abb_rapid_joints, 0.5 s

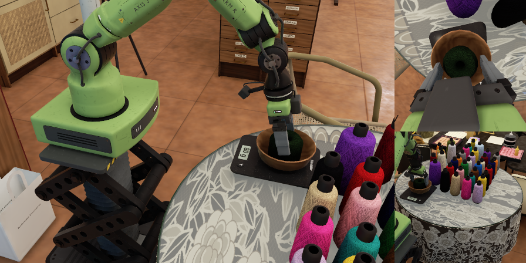R joints -5 46 8 99 9 20 6, 505 69 89, 26 0 -97, 0 -100 0, 91. Torso joints 171. Camera 515 -690 636, -25 77 -59, 95 30 0
MoveAbsJ [-5.1,45.9,8.1,99.3,8.9,19.8,5.8], vmax, fine, tool0;
g_MoveTo 91.3;
Set_torso [170.7];

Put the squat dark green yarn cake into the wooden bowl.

MoveAbsJ [-4.8,28.5,9.6,110.8,8.7,25.7,7.8], vmax, fine, tool0;
g_MoveTo 94.0;
